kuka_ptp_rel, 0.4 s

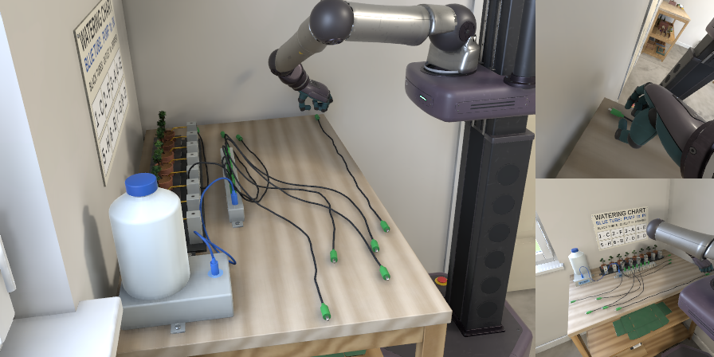R joints -18 80 -63 98 -145 -60 -46, 354 -291 897, 1 -37 -93, -100 -3 0, 11, tips 18 29 106, 17 66 108, 6 43 74, -10 40 66, -21 39 59. Torso joints 773. Base. Camera 682 1354 1493, -9 -89 -44, -99 13 -5

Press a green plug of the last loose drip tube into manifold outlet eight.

PTP_REL {A1 -0.10, A2 0.22, A3 -0.04, A4 -0.10, A5 0.11, A6 -0.03, A7 0.35}
